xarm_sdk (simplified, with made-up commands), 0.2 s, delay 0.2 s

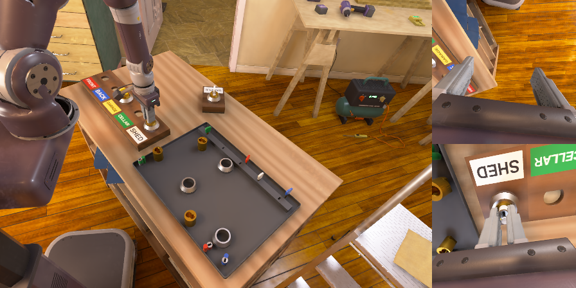R 349 -350 889, 0 0 -100, 81 59 0, 14. L 346 59 1100, 0 0 -100, 0 100 0, 94. Base. Camera -358 -466 1555, 64 -13 -76, -11 -99 7
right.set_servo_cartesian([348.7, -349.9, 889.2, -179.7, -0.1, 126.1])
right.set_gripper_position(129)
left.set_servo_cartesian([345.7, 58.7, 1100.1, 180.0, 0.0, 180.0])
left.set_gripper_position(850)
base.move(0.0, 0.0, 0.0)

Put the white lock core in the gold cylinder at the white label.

right.set_servo_cartesian([349.2, -350.3, 881.1, -179.7, 0.0, 126.1])
right.set_gripper_position(56)
left.set_servo_cartesian([345.6, 58.6, 1100.2, 180.0, 0.0, 180.0])
